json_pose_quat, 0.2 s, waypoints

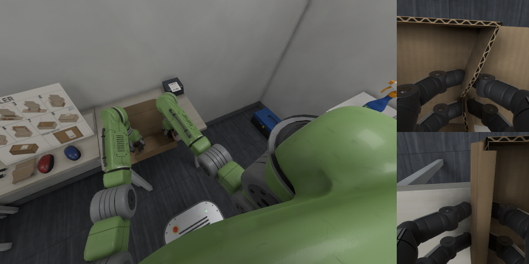R 552 -113 809, 8 0 -100, 4 100 0, 6, tips 18 2 142, 18 25 145, -18 24 145, -18 3 143. L 551 97 808, 0 0 -100, 2 100 0, 0, tips 18 8 147, 18 -4 144, -18 -2 143, -18 10 146. Base. Camera 95 -33 1472, 49 -26 -83, -46 -89 0
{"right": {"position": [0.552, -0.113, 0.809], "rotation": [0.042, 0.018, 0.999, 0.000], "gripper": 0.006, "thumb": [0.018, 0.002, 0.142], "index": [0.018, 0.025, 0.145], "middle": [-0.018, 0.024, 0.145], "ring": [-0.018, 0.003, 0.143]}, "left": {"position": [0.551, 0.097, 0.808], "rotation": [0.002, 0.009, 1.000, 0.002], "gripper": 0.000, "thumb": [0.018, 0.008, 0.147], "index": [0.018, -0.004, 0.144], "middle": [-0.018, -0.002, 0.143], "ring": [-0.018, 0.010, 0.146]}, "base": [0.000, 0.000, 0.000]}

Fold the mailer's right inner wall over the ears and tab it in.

{"right": {"position": [0.550, -0.113, 0.796], "rotation": [0.020, 0.018, 1.000, 0.000], "gripper": 0.010, "thumb": [0.018, -0.001, 0.143], "index": [0.018, 0.026, 0.145], "ring": [-0.018, 0.008, 0.140]}, "left": {"position": [0.551, 0.097, 0.806], "rotation": [0.000, 0.009, 1.000, 0.000], "thumb": [0.019, -0.015, 0.134], "index": [0.017, 0.025, 0.122], "middle": [-0.019, 0.025, 0.122], "ring": [-0.019, -0.021, 0.129]}}
